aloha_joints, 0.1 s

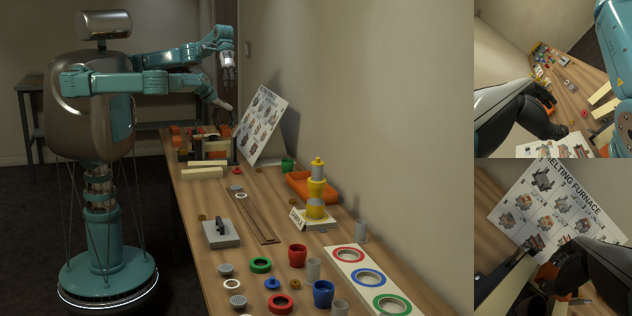R joints 100 -3 -101 73 63 -60 63, 552 120 135, -1 -1 -100, 91 42 -1, 35, tips 15 20 125, 21 69 126, 4 71 125. L joints 105 13 -68 61 93 -78 -17, 594 13 334, 5 2 -100, -41 91 0, 49, tips 16 -15 124, 21 -79 125, 4 -79 126. Torso joints 291. Base. Camera 1023 -1894 699, -19 93 -32, 98 20 -1
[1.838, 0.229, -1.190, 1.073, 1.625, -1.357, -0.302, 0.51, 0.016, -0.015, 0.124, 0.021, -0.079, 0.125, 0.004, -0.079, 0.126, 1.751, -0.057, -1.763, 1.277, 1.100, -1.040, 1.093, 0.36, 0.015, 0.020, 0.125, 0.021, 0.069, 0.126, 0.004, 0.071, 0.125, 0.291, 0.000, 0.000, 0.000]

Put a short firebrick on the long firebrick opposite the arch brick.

[1.836, 0.230, -1.190, 1.076, 1.624, -1.355, -0.300, 0.51, 0.016, -0.015, 0.125, 0.021, -0.079, 0.125, 0.004, -0.079, 0.126, 1.718, -0.076, -1.747, 1.238, 1.069, -1.038, 1.077, 0.21, 0.017, 0.039, 0.120, 0.020, 0.056, 0.122, 0.004, 0.065, 0.123, 0.291, 0.000, 0.000, 0.000]
